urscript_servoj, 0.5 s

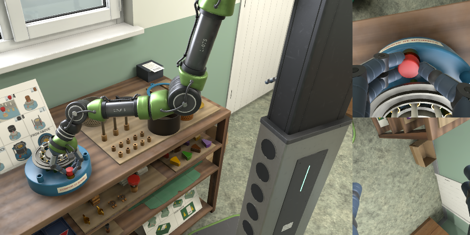R joints -2 -52 139 0 -94 -1, 211 -215 226, 55 3 -84, 84 5 55, 126, tips 0 -75 146, 12 74 147, -12 74 147. L joints 63 5 78 -25 -50 -139, 260 654 96, 0 0 -100, -7 100 0, 16, tips 0 16 144, 12 -17 146, -12 -18 146. Torso joints 806. Base. Camera -645 700 909, 73 -38 -57, -43 -90 3
servoj([-0.0295, -0.9041, 2.4252, -0.0050, -1.6407, -0.0246]) # right
rq_move(0) # right
set_thumb([0.000, -0.075, 0.146]) # right
set_index([0.012, 0.074, 0.147]) # right
set_middle([-0.012, 0.074, 0.147]) # right
servoj([1.0995, 0.0911, 1.3598, -0.4438, -0.8780, -2.4196]) # left
rq_move(223) # left
set_thumb([0.000, 0.016, 0.144]) # left
set_index([0.012, -0.017, 0.146]) # left
set_middle([-0.012, -0.018, 0.146]) # left
set_torso([0.806])
set_base([0.000, 0.000, 0.0000])

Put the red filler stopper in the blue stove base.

servoj([-0.0450, -0.9025, 2.4261, -0.0041, -1.6437, -0.0090]) # right
servoj([1.0988, 0.1057, 1.2945, -0.4632, -0.8333, -2.3898]) # left
rq_move(253) # left
set_thumb([0.000, -0.010, 0.132]) # left
set_index([0.012, 0.007, 0.135]) # left
set_middle([-0.012, 0.008, 0.134]) # left
